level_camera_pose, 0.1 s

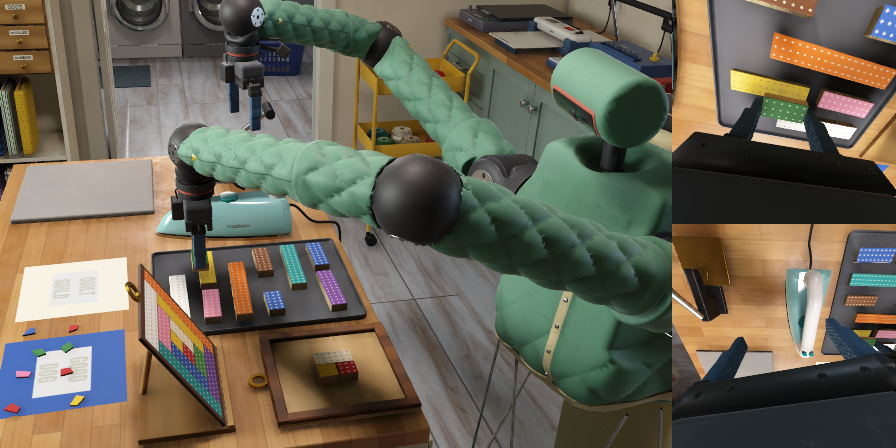R -174 534 1519, 0 100 0, 46 0 -89, 110. L -232 703 1234, -1 100 0, 22 1 -98, 58. Camera 1669, 1 46 89, 100 -3 0
R456633630500600500546500411110 L442676559499600500522501402058

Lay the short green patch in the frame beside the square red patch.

L452675550500600500522500402050
